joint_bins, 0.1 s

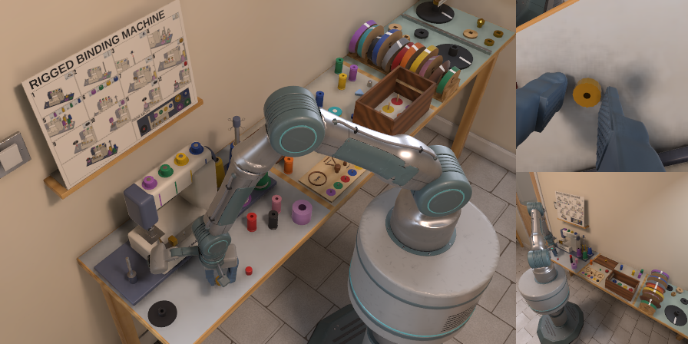R joints -66 51 107 -21 23 109, 273 468 20, 13 -4 -99, 39 92 1, 35. Torso joints 188. Base. Camera -488 799 1341, 58 -35 -74, -52 -85 0

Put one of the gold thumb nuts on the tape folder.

128 128 129 127 127 129 99 128 128 128 128
